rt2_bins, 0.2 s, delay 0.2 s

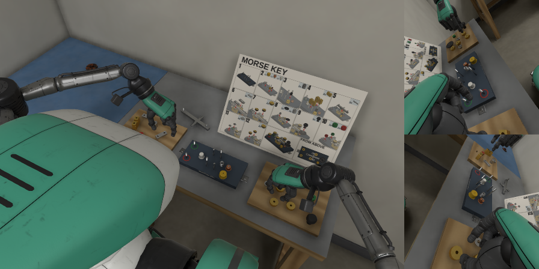R 431 -240 77, 0 0 -100, 23 97 0, 10, tips 16 29 124, 15 65 125, 6 43 74, -10 40 66, -21 39 59. L 463 171 122, -4 0 -100, -6 100 0, 36, tips 15 -12 125, 15 -82 126, 6 -44 74, -10 -40 66, -21 -39 59. Base. Camera -45 -220 849, 58 28 -77, 44 -90 1

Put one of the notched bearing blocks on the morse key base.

0 128 128 128 128 128 128 227 128 128 128 128 128 128 128 128 128 128 128 128 128 128 128 126 140 123 129 132 104 158 128 128 128 128 128 128 128 128 128 128 128 128 128 128 128 128 128 128
